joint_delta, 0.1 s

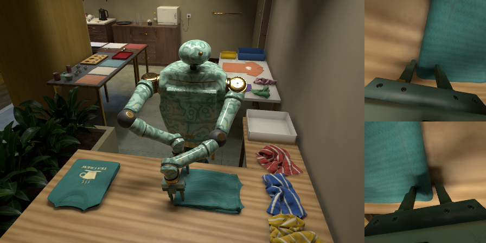R joints 86 13 -128 114 73 -58 130, 290 -19 824, 0 18 -98, 1 -98 -18, 47. L joints 58 -10 -69 48 75 -112 -90, 486 -19 822, 0 18 -98, 1 98 18, 48. Torso joints 376. Base. Camera 1354 141 1801, -85 -13 -51, -15 99 0

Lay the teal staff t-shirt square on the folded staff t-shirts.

R490499498490492504495500 L497497496488490518489500 B500500500
